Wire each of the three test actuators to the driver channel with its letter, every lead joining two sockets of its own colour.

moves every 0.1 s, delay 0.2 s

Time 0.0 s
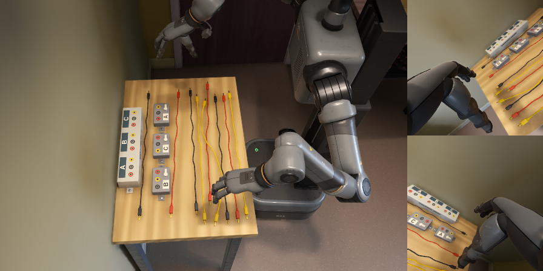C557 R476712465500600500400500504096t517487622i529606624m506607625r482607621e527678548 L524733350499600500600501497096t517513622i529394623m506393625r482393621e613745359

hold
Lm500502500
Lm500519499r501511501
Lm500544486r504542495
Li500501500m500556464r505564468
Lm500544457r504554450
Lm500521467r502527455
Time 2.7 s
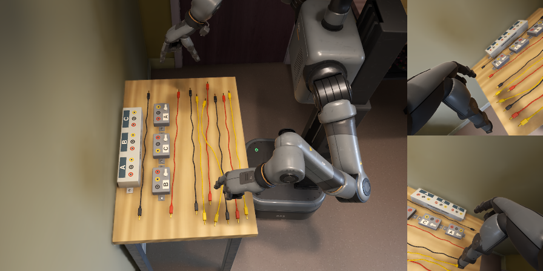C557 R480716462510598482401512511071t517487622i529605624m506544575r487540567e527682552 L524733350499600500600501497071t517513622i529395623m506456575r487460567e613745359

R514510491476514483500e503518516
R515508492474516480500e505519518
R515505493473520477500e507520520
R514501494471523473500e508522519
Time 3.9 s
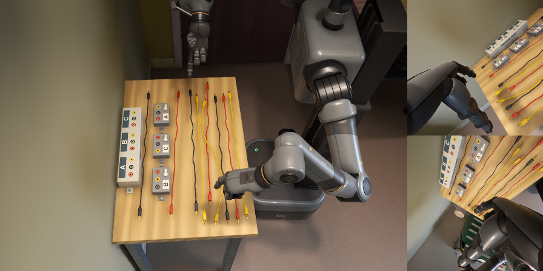C557 R489707454487485402512598484071t517487622i529605624m506544575r487540567e538708575 L524733350499600500600501497071t517513622i529395623m506456575r487460567e613745360

R469463524459526457500e513522507
R468467529460524460500
R467474534460523462500
R468483539460522463500
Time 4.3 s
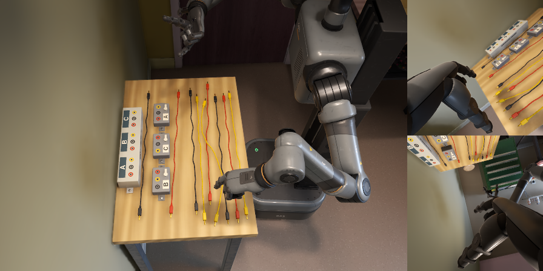C557 R474690464430465438546544423071t517487622i529605624m506544575r487540567e544717580 L524733350499600500600501497071t517513622i529395623m506456575r487460567e613745359

R470494543461522463500
R473505545463521463500
R478515546464520464500
R484524545465521465500
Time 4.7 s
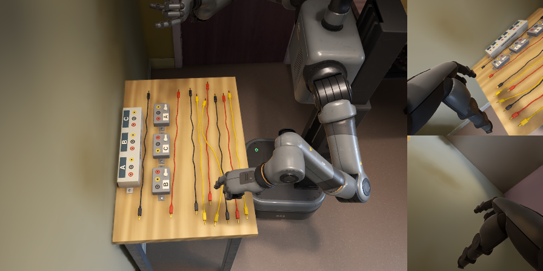C557 R457686486401499485514463408071t517487622i529605624m506544575r487540567e549726582 L524733350499600500600501497071t517513622i529395623m506456575r487460567e613745359

R490531543466521466500
R496536542468521468500
R502539540471521470500
R508541537474521471500
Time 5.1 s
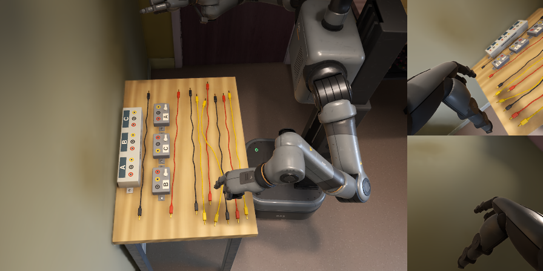C557 R452699503410543502466431436071t517487622i529605624m506544575r487540567e553731582 L524733350499600500600501497071t517513622i529395623m506456575r487460567e613745359

R513541535477521473500
R517539533480520475500
R520536531482520477500
R522533528485519479500
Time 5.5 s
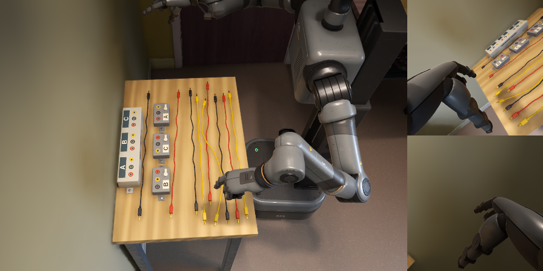C557 R458721521442581501420442484071t517487622i529605624m506544575r487540567e560740582 L524733350499600500600501497071t517513622i529395623m506456575r487460567e613745359

R523529525488518481500
R523525523490517483500e511505503
R522521520492515486500
R520517517494513488500
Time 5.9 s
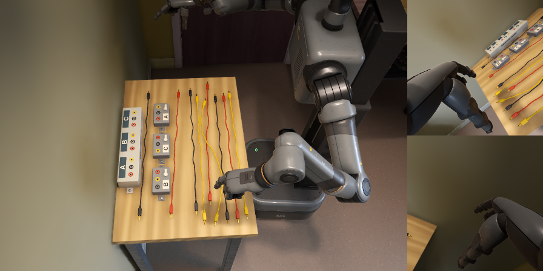C557 R469735533467594496407469518071t517487622i529605624m506544575r487540567e566744583 L524733350499600500600501497071t517513622i529395623m506456575r487460567e613745359

R518515514495510490500
R515511511496508492500
R511508508498506494500
R507504505499504496500
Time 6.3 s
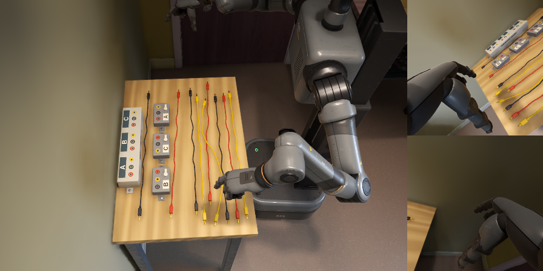C557 R477742539480598492407484534071t517487622i529605624m506544575r487540567e569746583 L524733350499600500600501497071t517513622i529395623m506456575r487460567e613745359

R503502502
hold
hold
hold
R500497500e499495501 L500497500
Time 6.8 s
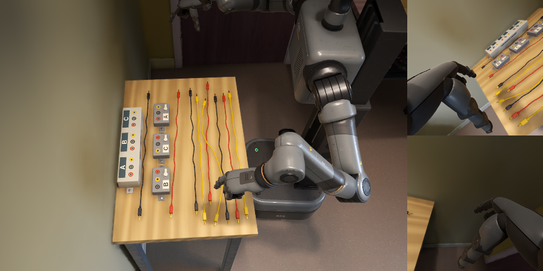C557 R480743541484598492409489539071t517487622i529605624m506544575r487540567e571747583 L524733350499600500600501497071t517513622i529395623m506456575r487460567e613745359

R500491500e499489501 L500491500e500491500
R500484500e499483500 L500484500e500484500
R500481500e500480500 L501480500e500481500
R500484500e500482500 L501483500e501483501
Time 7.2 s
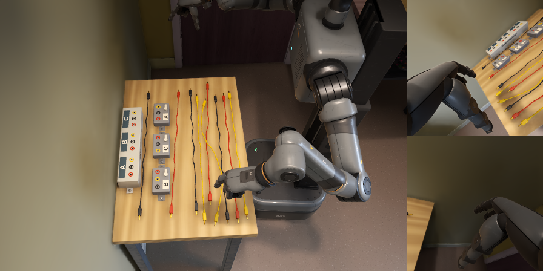C557 R480740541485598492409489539071t517487622i529605624m506544575r487540567e570745584 L524730350499600500600501497071t517513622i529395623m506456575r487460567e613744359

R500491500e500490500 L500491500e501490501
hold
R500500500
hold
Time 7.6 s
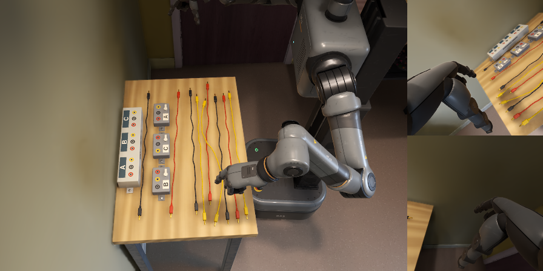C557 R480735541484598492409489539071t517487622i529605624m506544575r487540567e571738584 L524724350499600500600501497071t517513622i529395623m506456575r487460567e613737359

hold
hold
B500500502
B500500508
B500500516
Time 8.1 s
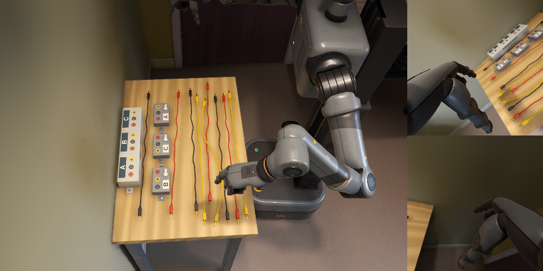C557 R480735541484598492408489539071t517487622i529605624m506544575r487540567e571738584 L524724350499600500600501497071t517513622i529395623m506456575r487460567e613737359

L500500500 B500500525
R500500499 L501500499 B500500532
B500500539
R500500499 B500500544
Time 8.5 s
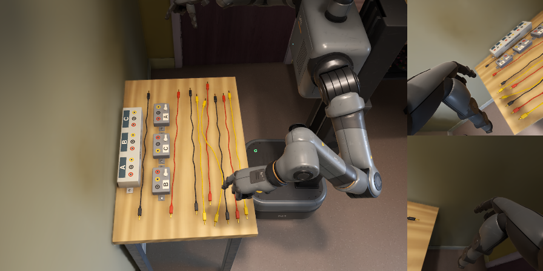C557 R476735533485598491407489534071t517487622i529605624m506544575r487540567e566738582 L530724346499600500600501502071t517513622i529395623m506456575r487460567e618737359

L501500500 B500500550
B500500555
R500499499 B500500561
B500500566
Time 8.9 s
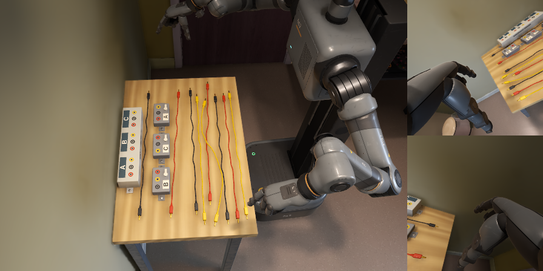C557 R469735513486598489403489520071t517487622i529605624m506544575r487540567e552738574 L550724335499600500599501516071t517513622i529395623m506456575r487460567e633737361

B500500571
L501500500 B500500575
B500500577
B500500580
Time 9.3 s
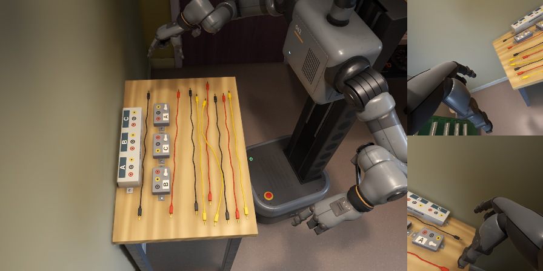C557 R463735478489598486401489497071t517487622i529605624m506544575r487540567e528738555 L584724324499600500592501539071t517513622i529395623m506456575r487460567e661737370

B500500582
B500500583
B500500583
R501500500 B500500583
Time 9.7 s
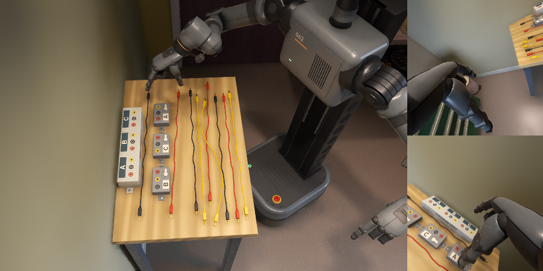C557 R467735441493598484404489473071t517487622i529605624m506544575r487540567e510738532 L621724321499600500580501560071t517513622i529395623m506456575r487460567e685737385

B500500583
R500500500 B500500581
B500500579
B500500576
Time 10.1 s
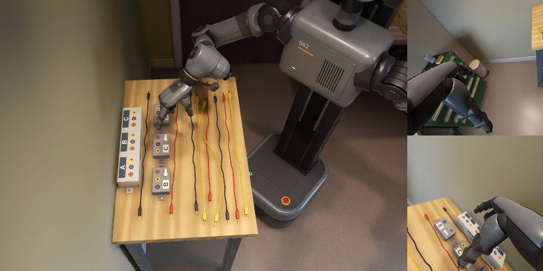C557 R479735405497598483414489450071t517487622i529605624m506544575r487540567e499738504 L659724328499600499562501578071t517513622i529395623m506456575r487460567e704737405

B500500572
B500500567
B500500562
B500500557
